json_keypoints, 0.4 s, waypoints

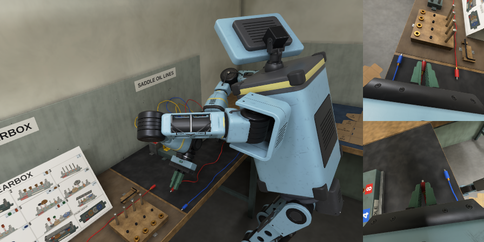R 330 -99 64, -3 -71 -71, -100 5 -1, 11. L 330 355 62, -1 71 -71, 100 0 -1, 11. Base. Camera -239 915 760, 59 -67 -44, -77 -63 -8
{"right": {"points": [333.3, -14.4, 149.3, 345.3, -99.9, 64.5, 314.2, -98.4, 64.3]}, "left": {"points": [330.6, 270.3, 147.3, 345.2, 355.1, 62.2, 314.0, 355.1, 62.7]}, "base": [0.0, 0.0, 0.000]}

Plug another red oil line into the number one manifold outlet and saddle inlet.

{"right": {"points": [355.3, -27.1, 216.3, 351.1, -82.9, 109.7, 331.1, -78.5, 110.1]}, "left": {"points": [350.6, 248.2, 206.0, 349.5, 321.2, 110.3, 331.5, 313.4, 106.6]}}
